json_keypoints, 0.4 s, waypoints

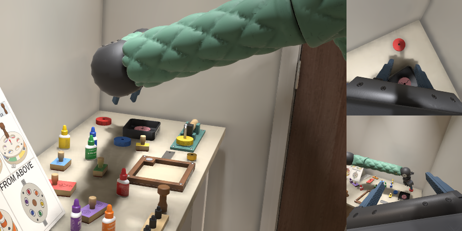R 656 -157 407, 65 76 -7, 72 -59 36, 110. L 971 61 99, 42 -4 -91, -10 -99 0, 56. Base. Camera -376 1158 580, 69 -67 -29, -68 -73 7
{"right": {"points": [578.2, -247.4, 415.8, 609.4, -118.6, 383.6, 703.3, -195.0, 431.0]}, "left": {"points": [921.4, 65.8, 207.5, 967.5, 23.2, 98.6, 975.1, 98.4, 98.5]}, "base": [0.0, 0.0, 0.000]}

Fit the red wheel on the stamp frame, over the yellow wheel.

{"right": {"points": [578.7, -247.7, 415.6, 609.9, -118.8, 383.3, 703.7, -195.2, 430.9]}, "left": {"points": [990.8, 89.5, 177.4, 1037.9, 42.5, 70.6, 1051.4, 116.8, 70.6]}}
